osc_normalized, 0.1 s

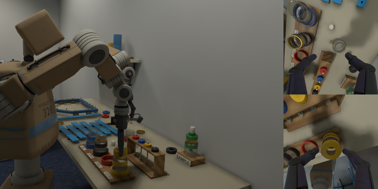R 382 -62 117, 0 0 -100, 1 -100 0, 63, tips 0 -40 146, 0 40 146. L 418 205 162, 0 0 -100, 71 71 0, 78, tips 0 48 146, 0 -47 146. Base. Camera 324 -1067 527, 13 97 -18, 99 -13 4

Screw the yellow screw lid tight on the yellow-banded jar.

[0.000, 0.000, 0.000, 0.000, 0.000, 0.000, -0.01, 0.000, 0.000, 0.000, 0.000, 0.000, 0.000, 0.000, 0.000, 0.000, 0.000, 0.000, 0.000, -0.25, 0.000, 0.000, 0.000, 0.000, 0.000, 0.000, 0.000, 0.000, 0.000]
